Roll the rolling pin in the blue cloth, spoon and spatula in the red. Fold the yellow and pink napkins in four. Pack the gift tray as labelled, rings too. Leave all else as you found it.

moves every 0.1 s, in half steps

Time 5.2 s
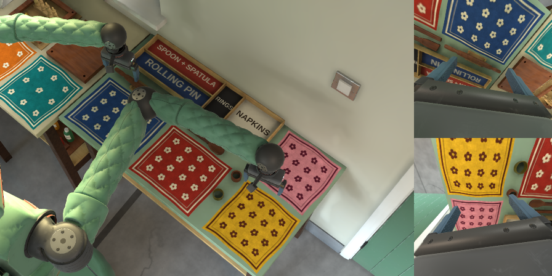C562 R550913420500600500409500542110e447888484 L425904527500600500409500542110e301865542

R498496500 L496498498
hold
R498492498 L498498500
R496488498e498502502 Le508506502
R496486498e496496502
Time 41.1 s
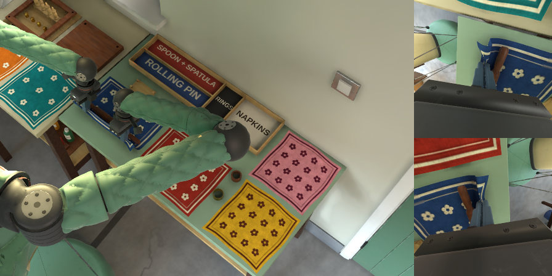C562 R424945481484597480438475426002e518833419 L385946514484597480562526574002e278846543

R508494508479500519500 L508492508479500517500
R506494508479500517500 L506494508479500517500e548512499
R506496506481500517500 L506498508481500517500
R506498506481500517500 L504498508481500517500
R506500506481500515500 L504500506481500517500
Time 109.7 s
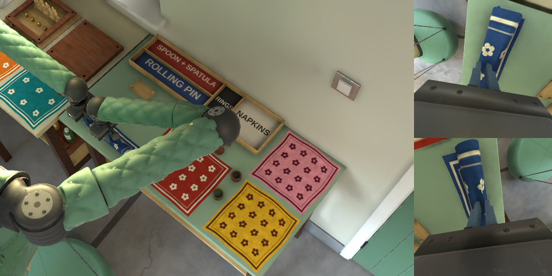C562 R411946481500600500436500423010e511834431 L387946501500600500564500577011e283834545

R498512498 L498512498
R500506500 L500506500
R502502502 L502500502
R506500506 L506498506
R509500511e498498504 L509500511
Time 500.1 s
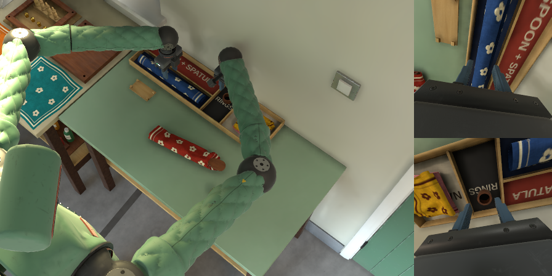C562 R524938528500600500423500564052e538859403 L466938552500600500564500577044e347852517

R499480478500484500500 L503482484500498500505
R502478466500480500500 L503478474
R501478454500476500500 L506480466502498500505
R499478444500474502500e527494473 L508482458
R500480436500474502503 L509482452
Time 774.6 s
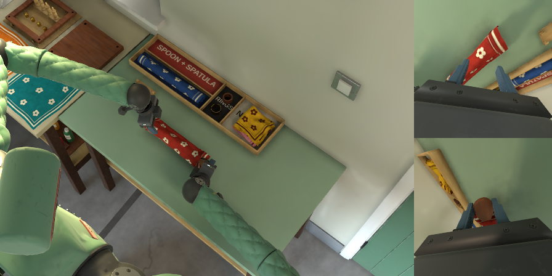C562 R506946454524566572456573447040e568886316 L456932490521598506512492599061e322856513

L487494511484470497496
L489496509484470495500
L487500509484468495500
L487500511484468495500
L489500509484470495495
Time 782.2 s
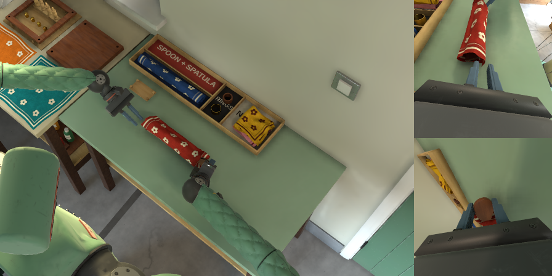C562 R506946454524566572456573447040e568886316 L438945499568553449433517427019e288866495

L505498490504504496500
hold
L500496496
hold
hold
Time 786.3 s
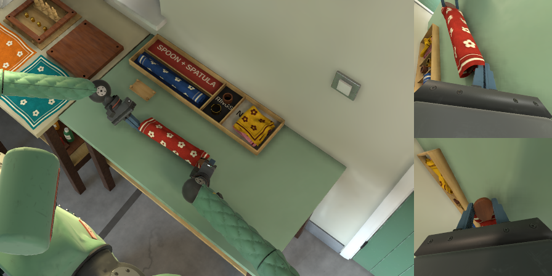C562 R506946454524566572457573447039e568886316 L440951495569558457430569480002e288870493

L508498508517506491500
L508498508517506491500
L508496508517508491500
L508496508517508491500
L508498508517508491500
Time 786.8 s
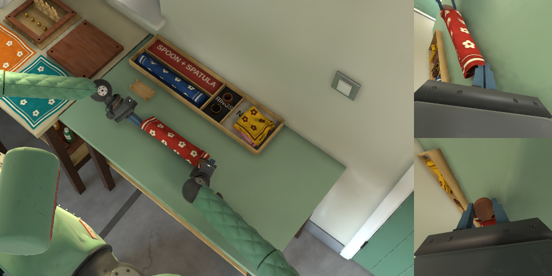C562 R506946454524566572456573447039e568886316 L442951497572558461436576496002e288872493

hold
hold
hold
L502496502502500500500
L504496504
L506496504504498498500
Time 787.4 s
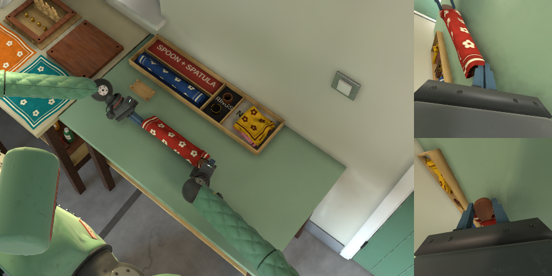C562 R506946454524566572456573447039e568886316 L443951499572558462437577499002e289873493

L506496504
L504496504
L504496506502500500500
L506496506504500498500
L506496504
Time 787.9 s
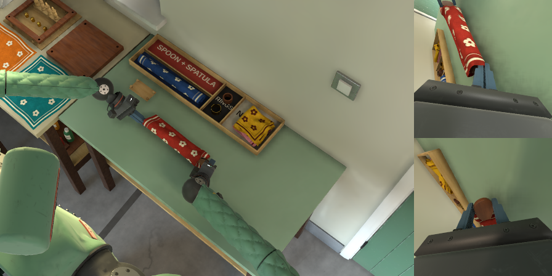C562 R506946454524566572456573448039e568886316 L444951501573558464438578500002e289873493

L506496504
L506496504502500498500
L506498504504498498500
L504498504
L502496502502500500500
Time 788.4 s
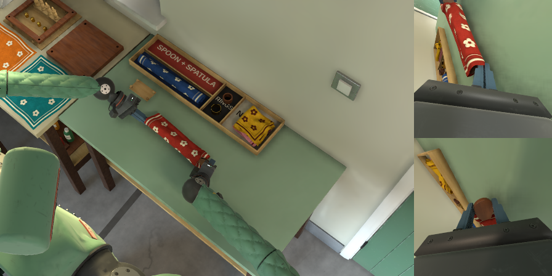C562 R506946454524566572456573447039e568886316 L446951502574558466439579501002e290874493

hold
hold
hold
R500498498496498504500e505486510
R498498496494496508500e507480512
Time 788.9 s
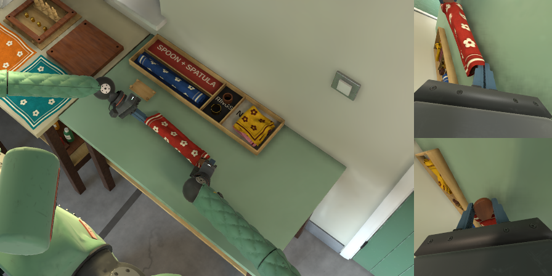C562 R506946454522567571456571446039e569885317 L446951503574558466439579502002e290874493

R500496496493496512500
R500498496491496512500
R500498498491496510500
R500498498491496510500
R500498496491496510500
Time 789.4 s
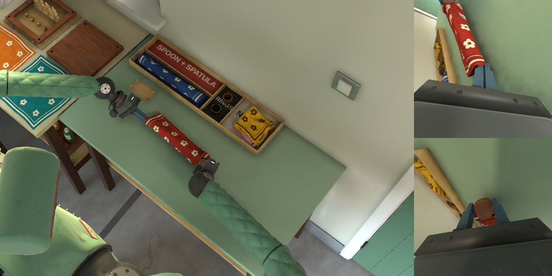C562 R506947454513575565451562439039e571880318 L446951503574558466439579502002e290874493

R498498496493496510500
R498498496493496512500
R500498496491496512500
R500496498491496510500
R500496498491496510500
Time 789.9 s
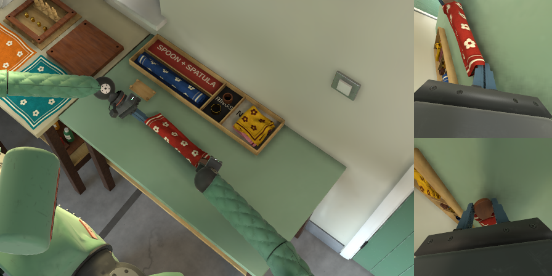C562 R505947453503580560448553432039e573875319 L446951503574558466439579502002e290874493

R500498496491494510500
R500498496493496510500
R500498496496498506500
hold
hold
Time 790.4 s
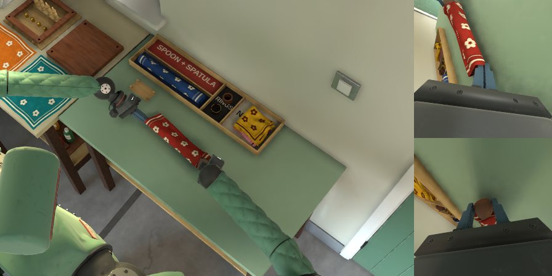C562 R505947453498583556447547429039e574873320 L446951503574558466439579502002e290874493

R504496498 L504496500500498500500
R510496499 L510496503500496500500
R520496501504500498500 L518496503502494500500
R526498501508500494500 L524496503
R530498500508500494500 L528496502500496500500
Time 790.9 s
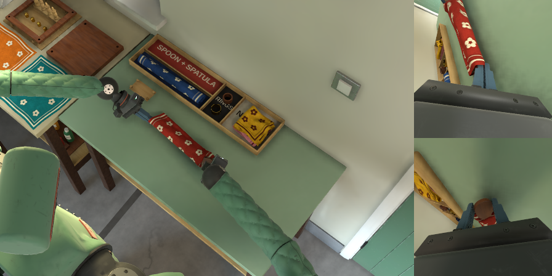C562 R510947454500581559448550431039e574872318 L450951504575558468439579500002e293875494

R532496502508500494500 L530498502500494500500e531510512
R530494504510500493500 L528496504502494500500
R530494502510500493500 L528496504502496500500
R530496502510500495500 L528498502500496500500
R530496502510500495500 L528496504500494500500
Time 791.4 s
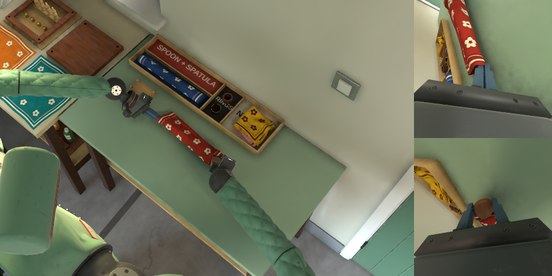C562 R518947456504575566451559436039e574873313 L459951505576558471439579497002e299877496

R530496502508500494500 L528496504
R530496502508500494500 L528496504502496500500
R528496502510502495500e500500494 L528496504502494500500
R528496504510502495500e500502496 L526496503500494500500
R526496507506500496500e500502504 L522496509500494500500
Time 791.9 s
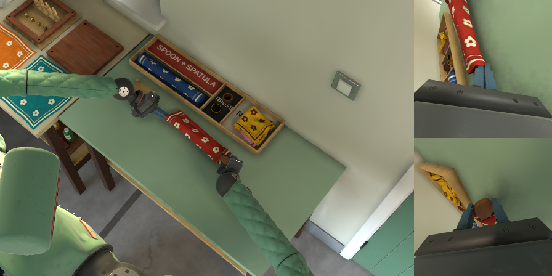C562 R526947457508569572454566441039e574873309 L466951507578558475439579494002e305879498

R519496513 L519496513500494500500
R517494515 L517496515500494500500
R519496515 L517498517502494500500
R517496515 L517496517502492502500
R515496513 L515496515
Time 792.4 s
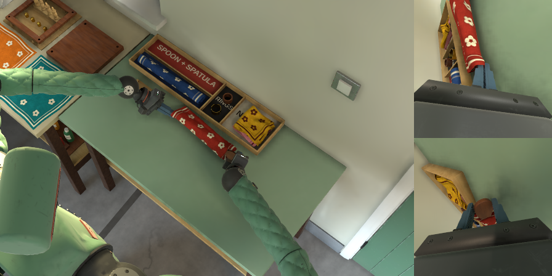C562 R531946462508569572454567441039e575872311 L471951511579558479439579491002e309880500

R512498509 L511496511500496500500
R506498502 L508496506
R502496500 L506496506
R502496500 L506496506502498500500
R502498500 L506496506
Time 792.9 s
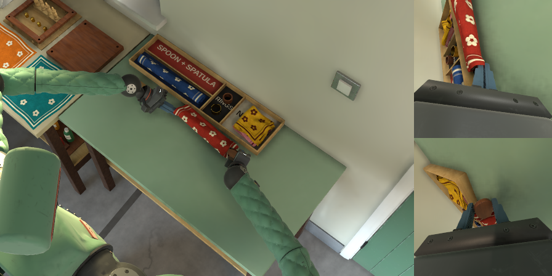C562 R532946464508569572454567441039e575872313 L473951514579558481439579490002e311880500

R504498500 L506496506500498500500
R504496500 L506496506500498500500
R502496500 L506496504e518500505
hold
L500496502
